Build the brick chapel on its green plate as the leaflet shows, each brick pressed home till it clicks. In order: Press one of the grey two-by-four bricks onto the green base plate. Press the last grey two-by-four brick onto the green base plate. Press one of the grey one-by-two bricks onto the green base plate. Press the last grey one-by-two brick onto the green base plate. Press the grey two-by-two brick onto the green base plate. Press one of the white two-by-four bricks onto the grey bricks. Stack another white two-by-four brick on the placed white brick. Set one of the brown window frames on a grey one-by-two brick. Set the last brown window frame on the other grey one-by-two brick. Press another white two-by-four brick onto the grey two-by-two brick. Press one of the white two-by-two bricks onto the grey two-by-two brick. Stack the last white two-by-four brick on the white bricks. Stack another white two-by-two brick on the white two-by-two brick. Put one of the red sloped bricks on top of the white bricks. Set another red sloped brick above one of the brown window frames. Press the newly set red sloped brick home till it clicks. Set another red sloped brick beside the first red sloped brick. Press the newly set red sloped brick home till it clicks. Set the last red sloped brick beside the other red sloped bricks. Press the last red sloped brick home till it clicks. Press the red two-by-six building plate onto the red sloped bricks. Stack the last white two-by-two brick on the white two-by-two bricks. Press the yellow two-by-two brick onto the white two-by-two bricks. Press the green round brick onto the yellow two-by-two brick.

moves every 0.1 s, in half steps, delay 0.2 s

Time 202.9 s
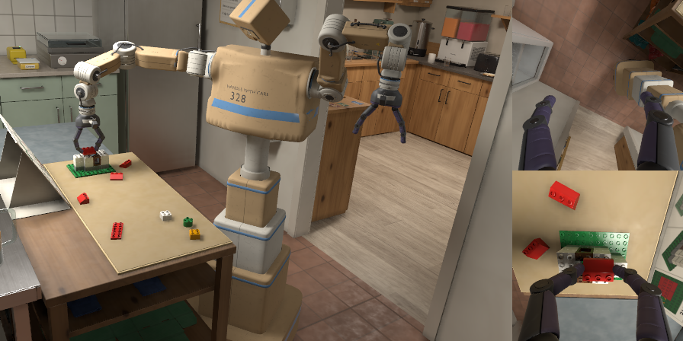C522 R353679703500600500418500443040t500472645i500529646e380591745 L609610611500600500407500536126t500575646i500426647e570541648

R505496498
R508494497
hold
hold
hold
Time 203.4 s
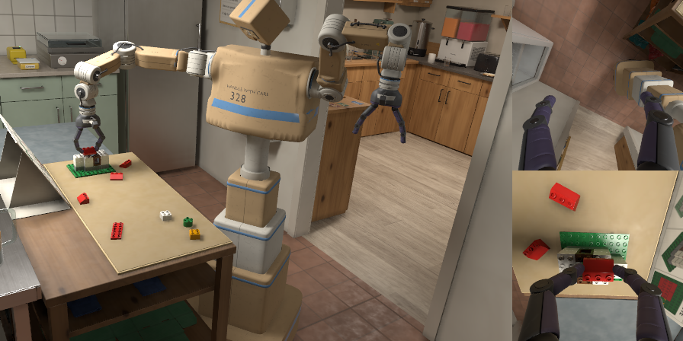C522 R353679702500600500418500443040t500472645i500529646e380591745 L609610611500600500407500536126t500575646i500426647e570541648

R506500501
R507504499
R507506499501500498500
R504508500
R504506502500500500500
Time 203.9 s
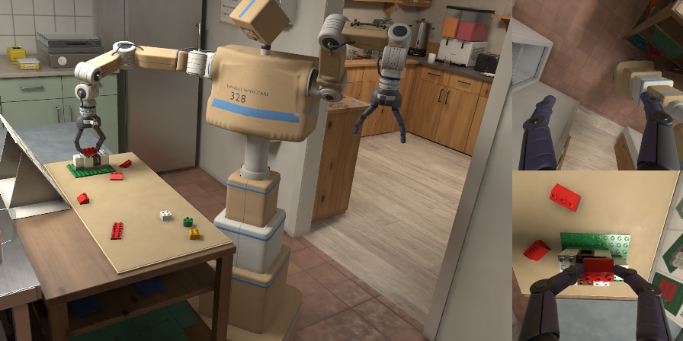C522 R354680702500600500418500443040t500472645i500529646e380591745 L609610611500600500407500536126t500575646i500426647e570541648

R504502502
hold
R504500502
hold
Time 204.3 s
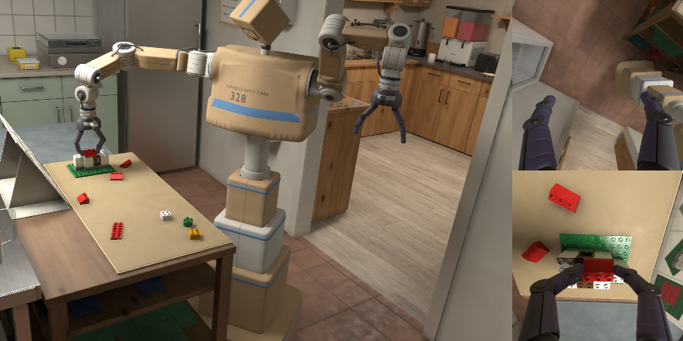C522 R354681702501600500418501443040t500472645i500529646e380592744 L610610611500600500407500536126t500575646i500426647e570541648

hold
R500496504
R499494506500498500500
R500496504
R503498504
R504502502
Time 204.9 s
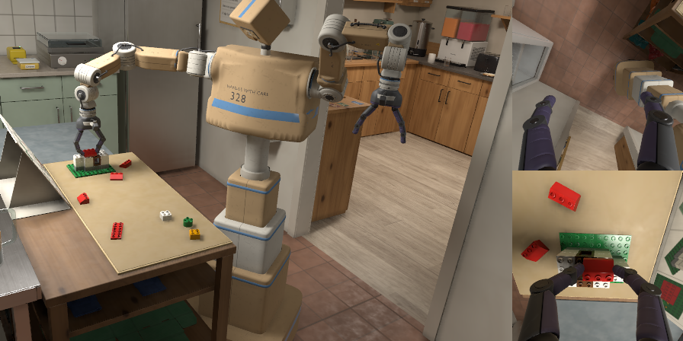C522 R354681702501600500418501443040t500472645i500529646e380592744 L609610611500600500407500536126t500575646i500426647e570541648

R504506502
R504508502
R501512503
R500516504
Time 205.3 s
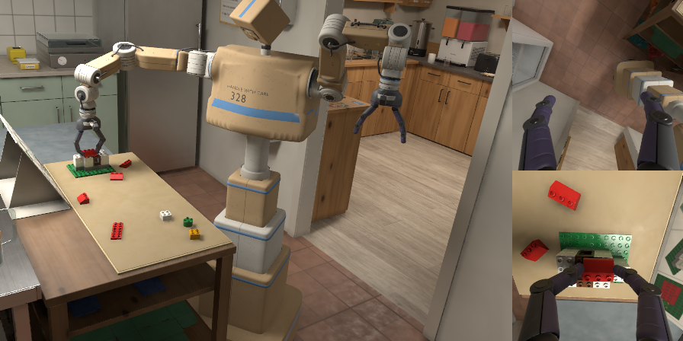C522 R354681703501600500418501443040t500473645i500529646e380592744 L610610611500600500407500536126t500575646i500426647e570541648

R500518504
hold
hold
hold
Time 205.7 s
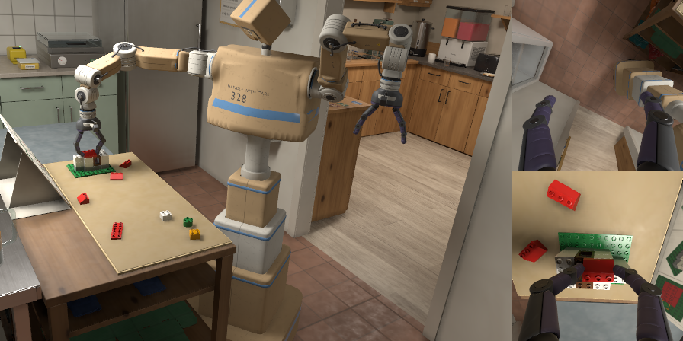C522 R354682703501600500418501443040t500473645i500529646e380592744 L610610611500600500407500536126t500575646i500426647e570541647

R501506503t500517495i500474492
R502500501t500501500i500499500
R504498502t500498500i500502500
R504496502t500496500i500504500
R504484502t500492500i500507500
R502470501t500490500i500508500
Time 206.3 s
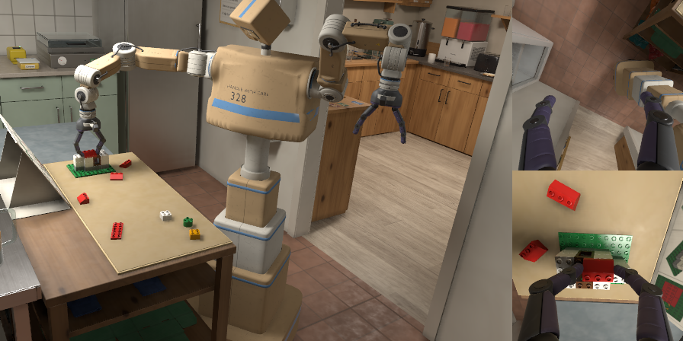C522 R354682702501600500418501443044t500471645i500531646e380592744 L610610611500600500407500536126t500575646i500426647e570541648

R504454500t500493500i500505500
R504446500t500497500e501478498
R504456497t500500501e502476492
R503474495e501482489
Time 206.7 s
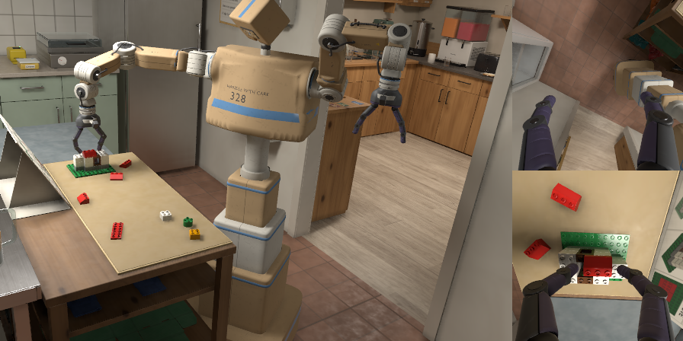C522 R354677702501600500418501443060t500461645i500538646e380591745 L609610611500600500407500536126t500575646i500426647e570541648

R504488497
hold
hold
hold
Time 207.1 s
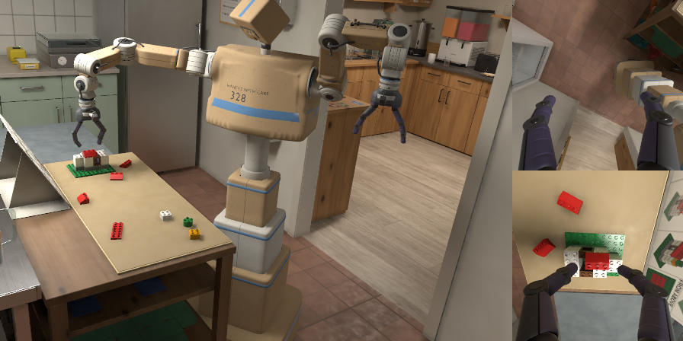C522 R354672702501600500418501443061t500461646i500539646e380587745 L609610611500600500407500536126t500575646i500426647e570541647

Rt500498500i500501501
Rt500489502i500510502
Rt500479503i500523503
Rt500470500i500531500
Ri500527498
Rt500486497
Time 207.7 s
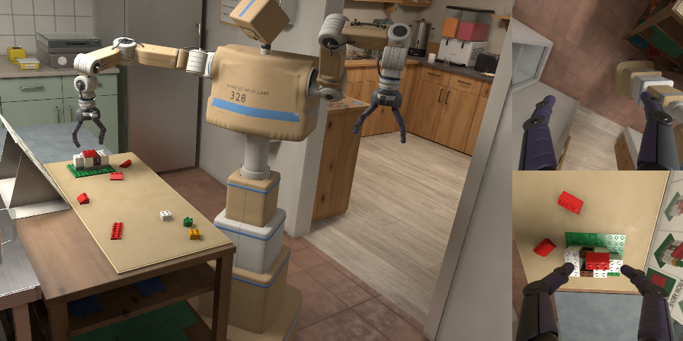C522 R354672702501600500418501443079t500451648i500547648e380587745 L609610611500600500407500536126t500575646i500426647e570540647

Rt500491498
hold
Rt500498500
Rt500501500
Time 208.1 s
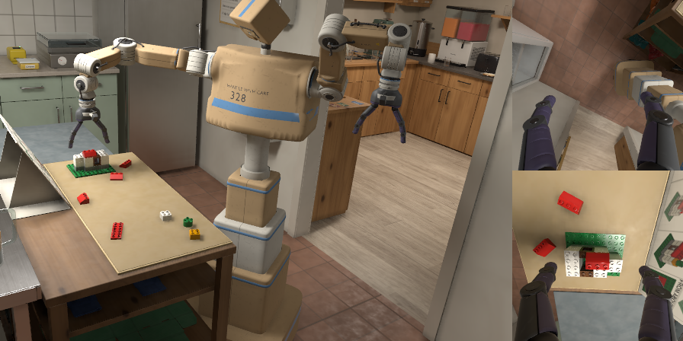C522 R354672702501600500418501443126t500427646i500574647e380587745 L609610611500600500407500536126t500575646i500426647e570540647

R502498496500496500500t500514500i500488500
R501498489500488500500
R498500481500474500500t500511500i500489500
R495504475500460500500t500507499i500490499
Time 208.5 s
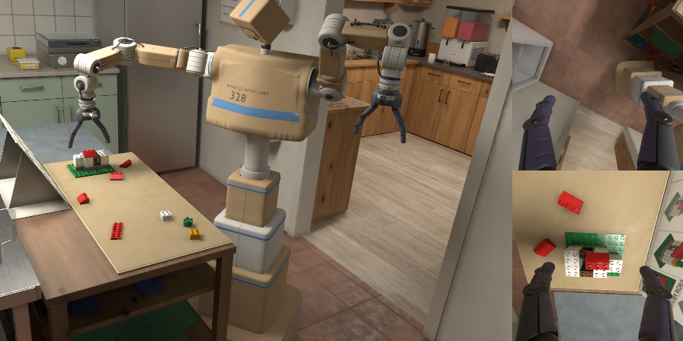C522 R354672701501600500419501442126t500428647i500572647e380587744 L609610611500600500407500536126t500575646i500426647e570540647

R494506468499446502500t500506500i500489500
R495506466499436502500t500505500i500489500
R494506468499430502500t500506500i500488500
R494506468500428500500t500507500i500489497
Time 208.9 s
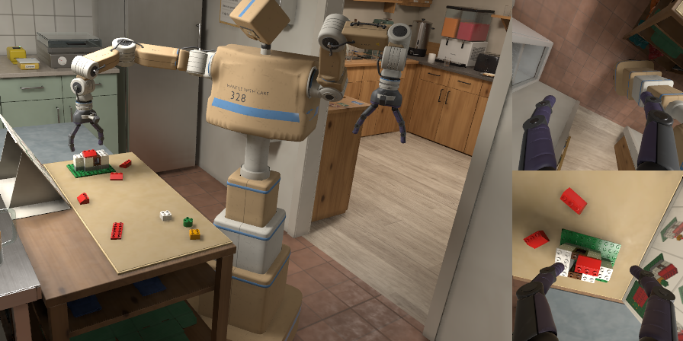C522 R352673696501600501437501422098t500441646i500556647e381587738 L609610611500600500407500536126t500575646i500426647e570540647

R494506468498428499500t500508500i500489493
R494508468497432501500t500508500i500488487
R495510470499436502500t500508498i500489486
R498510474499446502500t500508495i500496493
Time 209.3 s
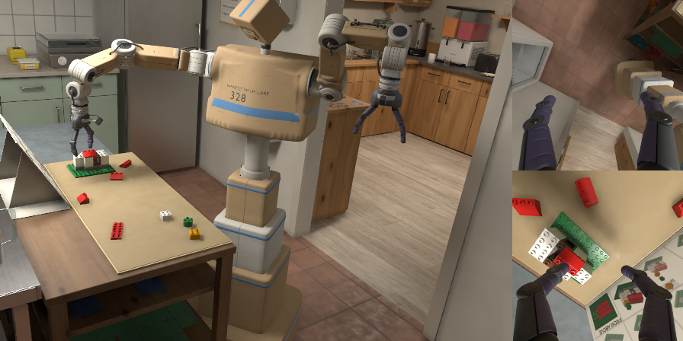C522 R351675689501600501482501402076t500449646i500542644e382587728 L609610611500600500407500536126t500575646i500426647e570540647

R498512478499460502500t500508491i500497495
R498512486500472500500t500509489
R501508494500482500500t500504493
R503502499t500502496
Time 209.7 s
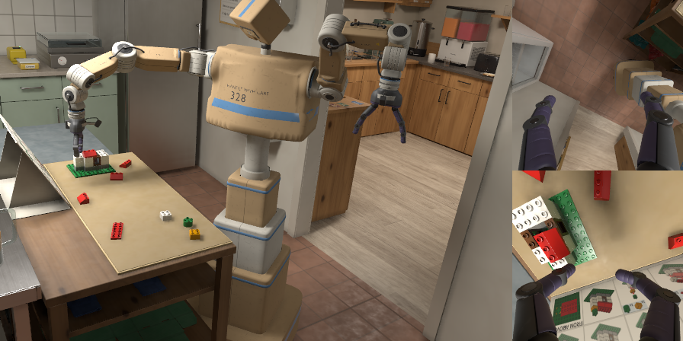C522 R349678683500600500521500402056t500460642i500533632e385589720 L610610611500600500407500536126t500575646i500426647e570540647

Rt500502497
Rt500503496
Rt500503500i500498500
Rt500503501i500493498
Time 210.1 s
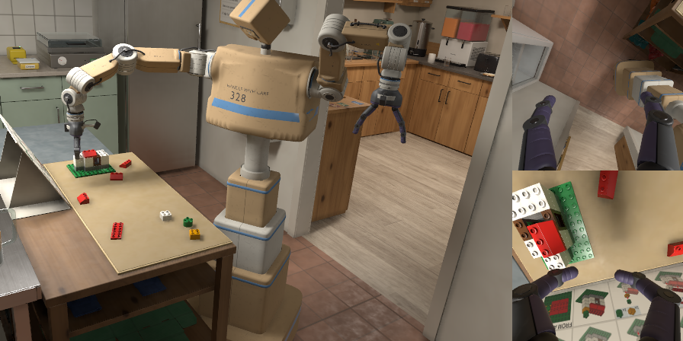C522 R349680682500600500529500404050t500465634i500531630e386590718 L610610611500600500407500536126t500575646i500426647e570540647

Rt500501498i500501500 B500500501
Rt500500497 B500501510
Ri500504501 B501503527
B501504545
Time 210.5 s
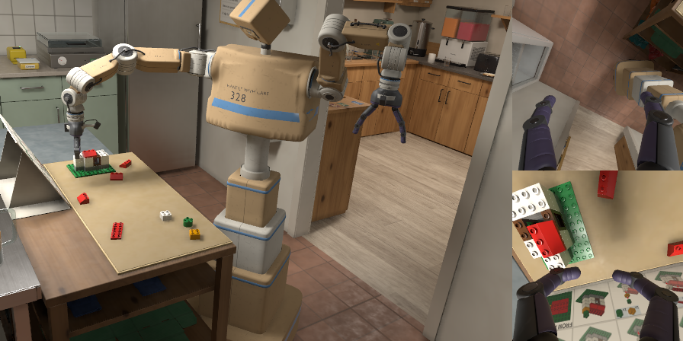C522 R349680682500600500529500404042t500468633i500527630e386590718 L610610611500600500407500536126t500575646i500426647e570540647

B501505557
B501506562
B502506560
B502505551
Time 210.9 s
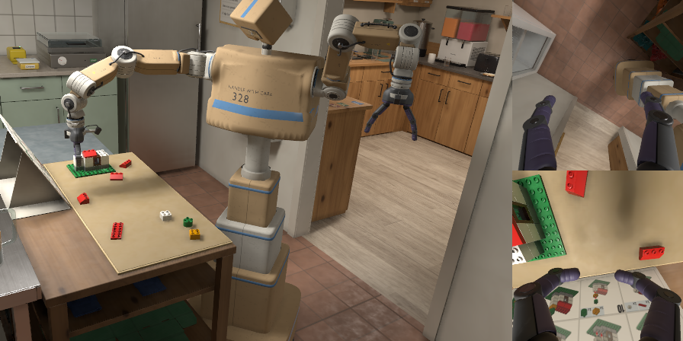C522 R356680662500600500540500408047t500468630i500531630e389590702 L623610621500600500403500526126t500575646i500426647e580541653

B501504535
hold
hold
hold
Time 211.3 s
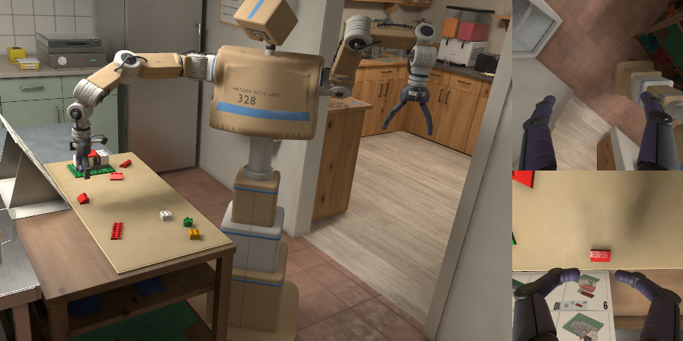C522 R369680638500600500552500415047t500468630i500531630e396590682 L639610636500600500401500511126t500575646i500426647e592540661

hold
hold
hold
hold
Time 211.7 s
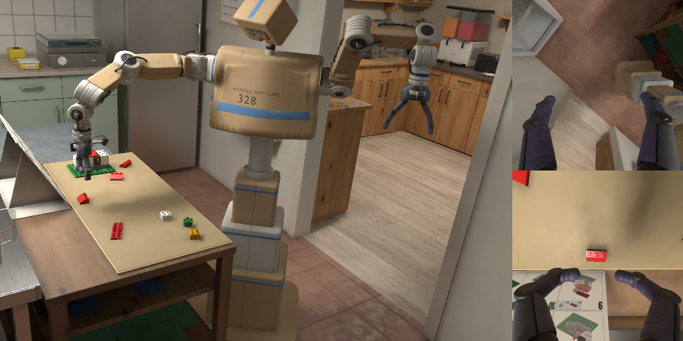C522 R370680637500600500553500415047t500468630i500531630e396590682 L640610637500600500401500511126t500575646i500426647e592540661

hold
R503508503
R502520504
R502536504500502500500
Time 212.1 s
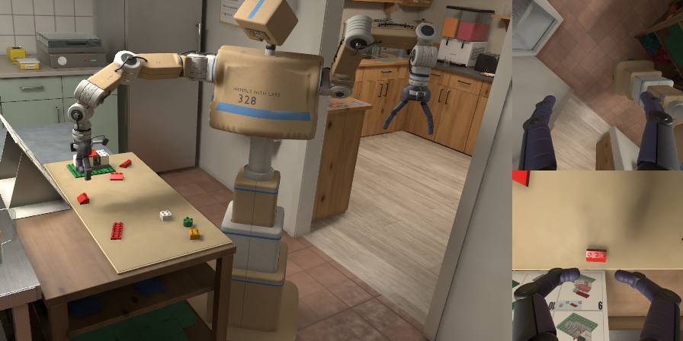C522 R370680637500600500553500415047t500468630i500531630e396590682 L640610636500600500401500511126t500575646i500426647e592540661

R502542504500504500500
R502538504
R502526504
R502512504
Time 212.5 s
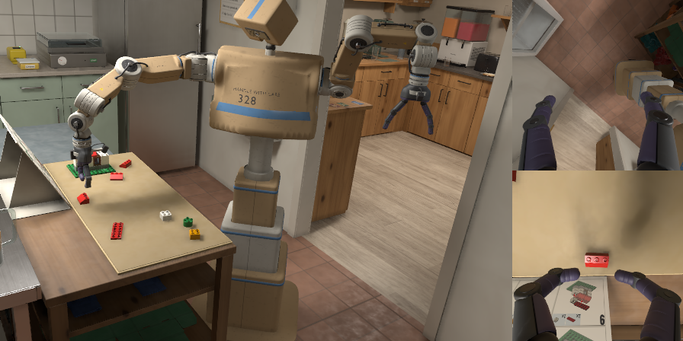C522 R369688637501600501551500414047t500468630i500531630e397595680 L640610636500600500401500511126t500575646i500426647e592540661

hold
hold
hold
R502508504499500501500
R502522504
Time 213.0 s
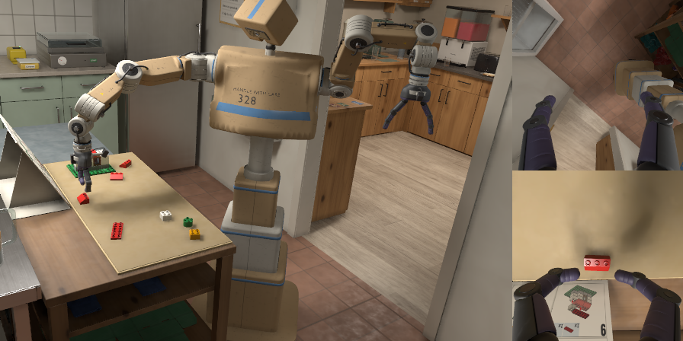C522 R369691637501600500551500414047t500468630i500531630e398598680 L640610636500600500401500511126t500575646i500426647e592540661

R502528504
R503526503
R503518503
R503510503
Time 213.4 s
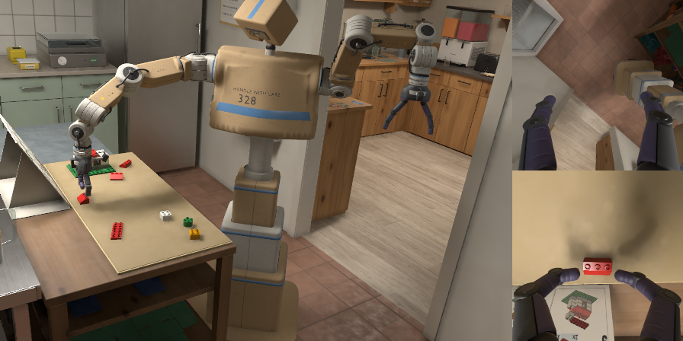C522 R369696638500600500551500414047t500468630i500531630e398600679 L640610636500600500401500511126t500575646i500426647e592540661

R503502503
hold
hold
hold
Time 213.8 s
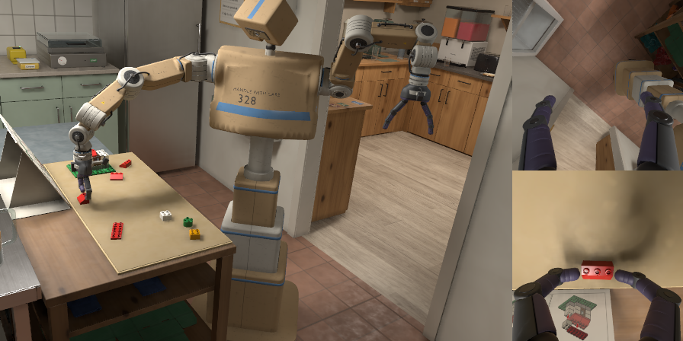C522 R369698637500600500551500414047t500468630i500531630e399603678 L640610636500600500401500511126t500575646i500426647e592540661

R503496506t500504500i500495500
hold
Ri500495500
Rt500506500i500495500
Ri500495500
Ri500495500
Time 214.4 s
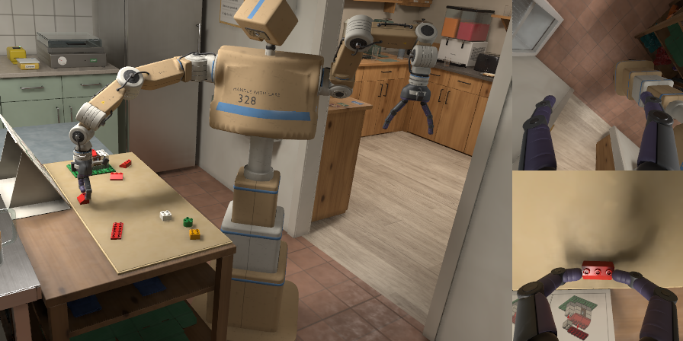C522 R369698638500600500551500414039t500471630i500527630e399603679 L640610636500600500401500511126t500575646i500426647e592540661

Rt500500499i500497499
R504496504t500502498i500495497
R504484504500496500500
R506470508500490500500t500504498i500495498
R512460516499470501500t500505499i500494499e473472527
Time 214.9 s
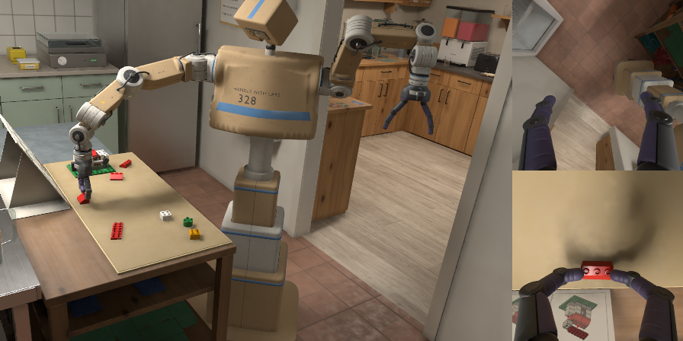C522 R369698638500600500551500414035t500473630i500524630e399603679 L640610636500600500401500511126t500575646i500426647e592540661

R518454528500450500500i500493498
R521452533500434500500t500506498i500492497
R524456533501426499500i500490496
R525462531501424499500t500507497i500489496
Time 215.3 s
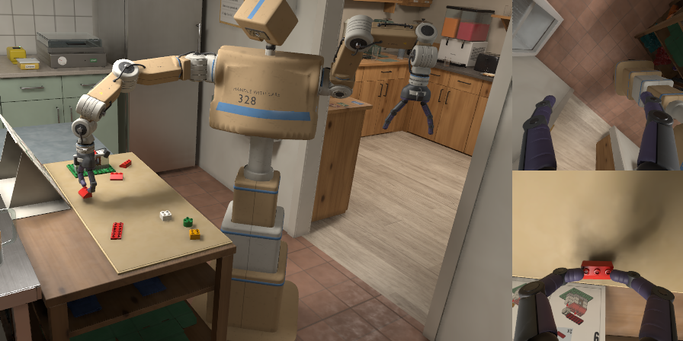C522 R371692640499600499567500426035t500473630i500525631e393597685 L640610636500600500401500511126t500575646i500426647e592540661

R523462532501422499500e483484533
R523462532500422500500t500508497i500488495e483482536
R521464530500422500500t500509496i500487494
R521466530501424499500
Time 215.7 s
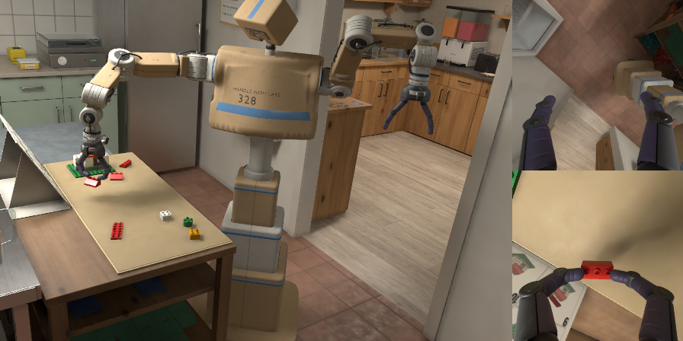C522 R375684646500600499596500472034t500473630i500524631e388590694 L640610636500600500401500511126t500575646i500426647e592540661

R523466532501424499500
R525464531500424500500
R524464533500426500500
R524466533503436500500
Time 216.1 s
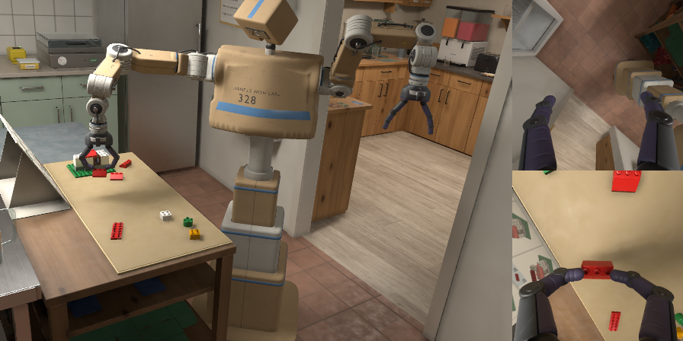C522 R379677652500600499596500526034t500473630i500525631e385587702 L640610636500600500401500511126t500575646i500426647e592540661

R523472532503446500500
R520482526501460499500
R516494521500472500500
R510498512500486500500
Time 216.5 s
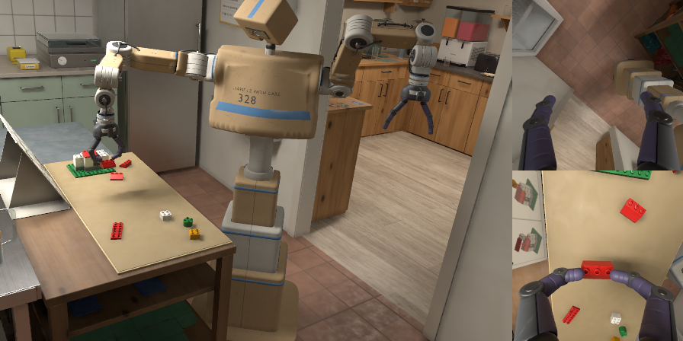C522 R384671659500600500574500567034t500473630i500525631e383585709 L640610637500600500401500511126t500575646i500426647e592540661

hold
hold
hold
B499498496
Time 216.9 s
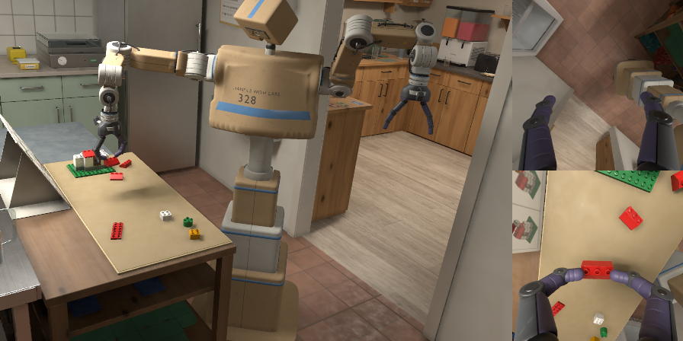C522 R386670661500600499564500576034t500473630i500525631e382586712 L640610636500600500401500511126t500575646i500426647e592540661

B495493482
B490487464
B485481449
B482478439
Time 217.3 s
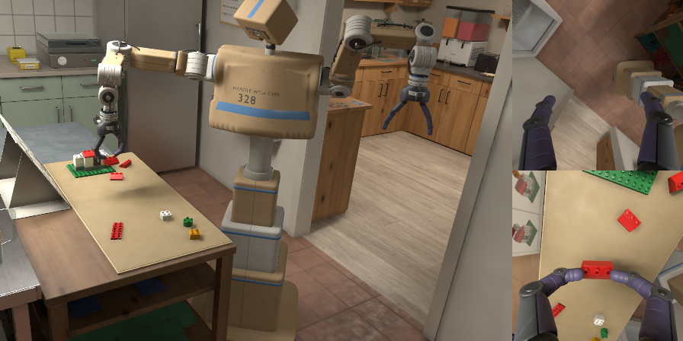C522 R384670664500600500566500575034t500473630i500525631e381586716 L638610634500600500401500513126t500575646i500426647e589540660

B482477438
B484479444
B488484458
B493491476
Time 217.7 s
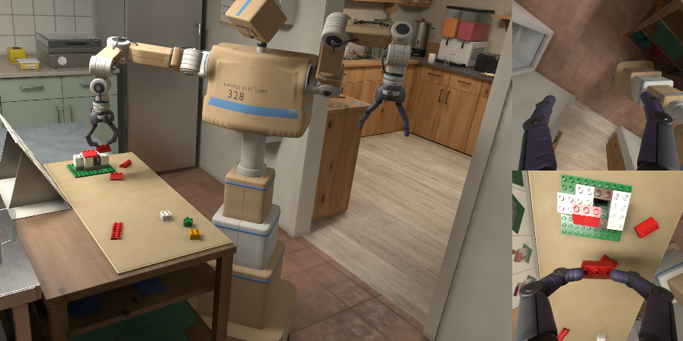C522 R368670696500600499578500563034t500473630i500525631e374586747 L613610626500600500404500529126t500575646i500426647e571540659

hold
hold
hold
hold
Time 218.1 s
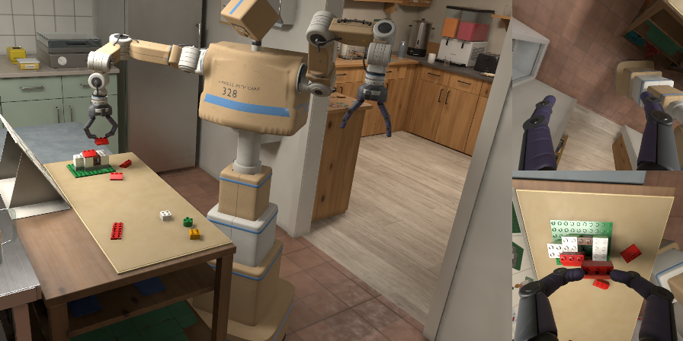C522 R362670712500600499582500557034t500473630i500525631e372586761 L602610623500600500407500536126t500575646i500426647e563540658

hold
hold
hold
hold
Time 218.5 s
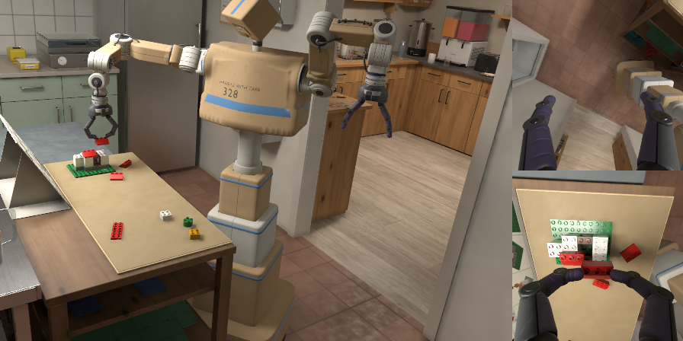C522 R362670712500600500582500557034t500473630i500525631e372586762 L601610623500600500407500536126t500575646i500426647e562540659

hold
hold
R503506504
R504514505
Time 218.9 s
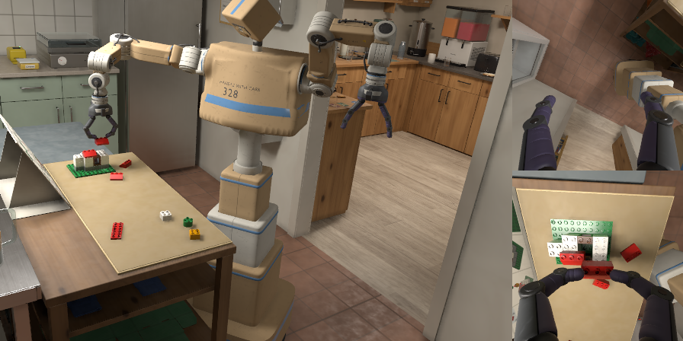C522 R363670712500600500582500557034t500473630i500525631e372586762 L602610623500600500407500536126t500575646i500426647e562540659

R504516505
R503516504
hold
hold
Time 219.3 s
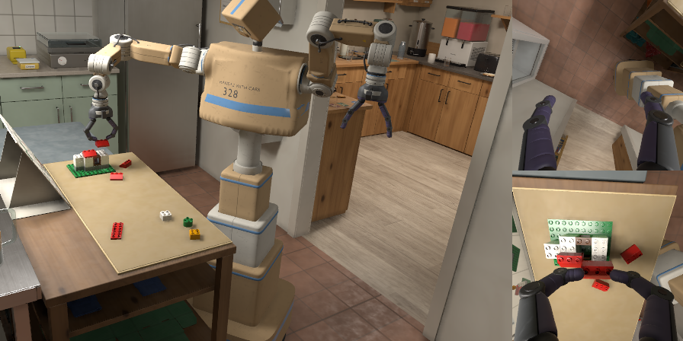C522 R363673712500600500582500557034t500473630i500525631e372587762 L602610623500600500407500536126t500575646i500426647e562540659

hold
R504506502499502502500
R502516501
R502520501
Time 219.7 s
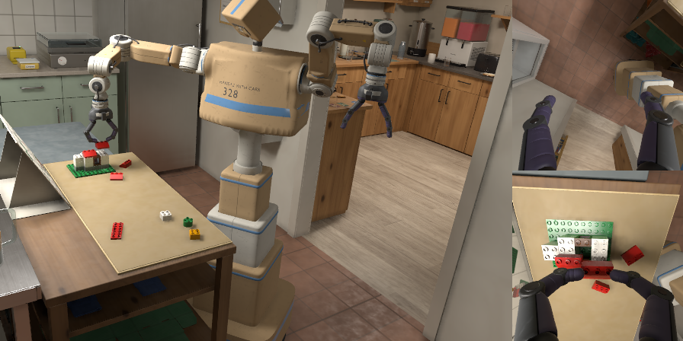C522 R363674712500600500582500557034t500473630i500525631e372587762 L602610623500600500407500536126t500575646i500426647e562540659

R502520501
R502520501
R500516500
R500510500
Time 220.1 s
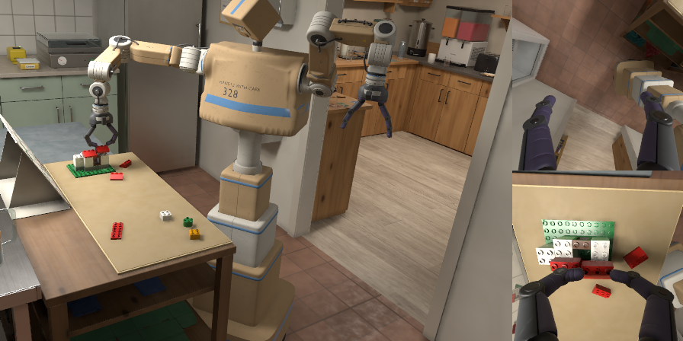C522 R363679712500600500583501556034t500473630i500525631e372588761 L602610623500600500407500536126t500575646i500426647e562540659

hold
R502502501
hold
hold
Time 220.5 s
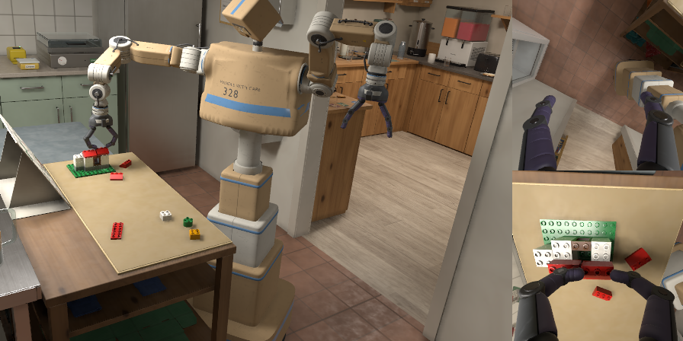C522 R362681712499600499583501556035t500474630i500525630e372589760 L602610623500600500407500536126t500575646i500426647e562540659

R500496500
R499494497
hold
R502496501
R502498501
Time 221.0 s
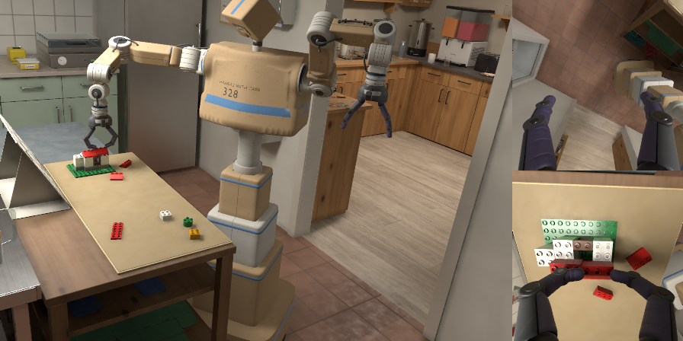C522 R362681711500600499583501556034t500474630i500525630e372589760 L602610623500600500407500536126t500575646i500426647e562540659

R502500501
R502500501
hold
hold
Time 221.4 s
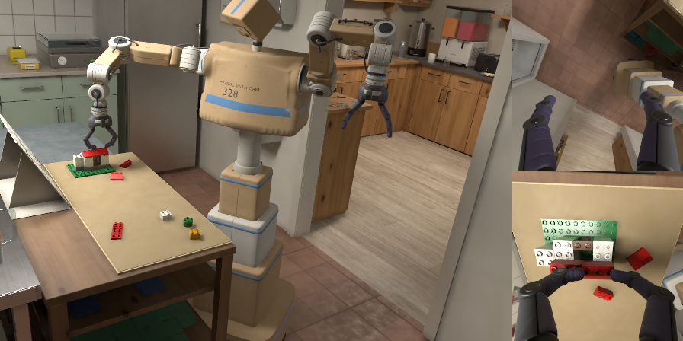C522 R362681711500600499583501556034t500474630i500525630e372589759 L602610623500600500407500536126t500575646i500426647e562540659

Rt500504498i500493498
Rt500499500i500499500
Rt500498500i500502500
Rt500495500i500505500
Rt500494500i500507500
Ri500507500
Ri500504500
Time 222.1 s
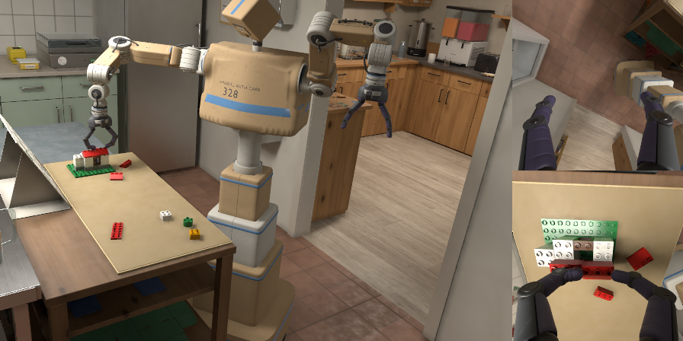C522 R362681711500600499583501556040t500471630i500527630e372589759 L602610623500600500407500536126t500575646i500426647e562540659

Rt500498501
R505490498t500499500
R512482490
R530482495t500501500
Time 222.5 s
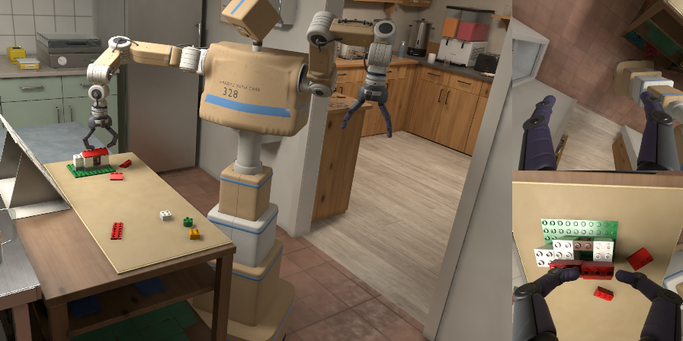C522 R362681711499600499583501556049t500467630i500532630e372589759 L602610623500600500407500536126t500575646i500426647e562540659

R553492514
R554502526
R530508520
R509512509
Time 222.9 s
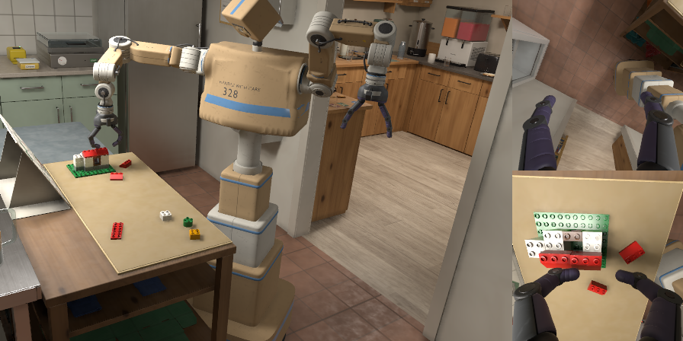C522 R369680712499600499583501556048t500467630i500532630e372589761 L602610623500600500407500536126t500575646i500426647e562540659

R501512503
R502510501500498500500
R503510504
R502512505t500499501
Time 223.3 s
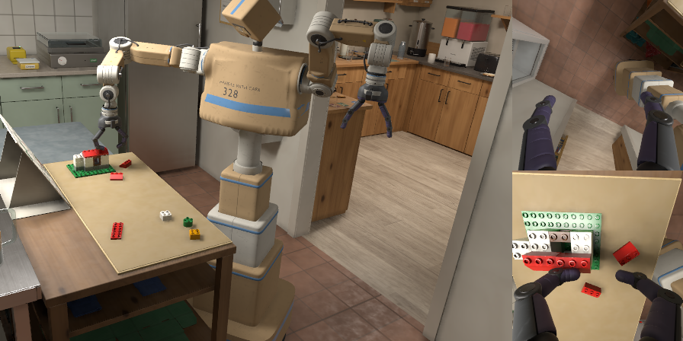C522 R371682713499600499583501556047t500468630i500532630e372590762 L602610623500600500407500536126t500575646i500426647e562540659

R499514506t500498501
R499516506t500498502
R498518508t500497503
R499516511
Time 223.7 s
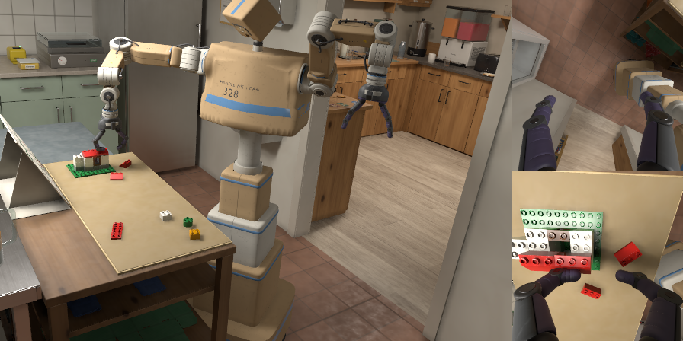C522 R371684713499600499582502557046t500469627i500532630e372591762 L602610623500600500407500536126t500575646i500426647e562540659

R498514512t500496505
Rt500495506
hold
Rt500494507
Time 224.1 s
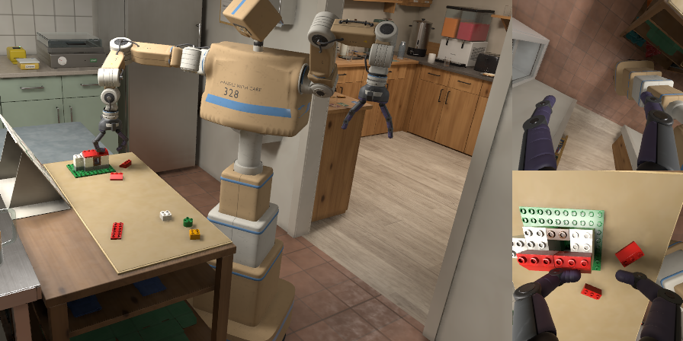C522 R371685712498600498582503558046t500470627i500532630e372591762 L602610622500600500407500536126t500575646i500426647e562540659

R498506512t500495507i500499501
R499496511t500494507i500499500
R500486509
R498476508
R511472513501490498500
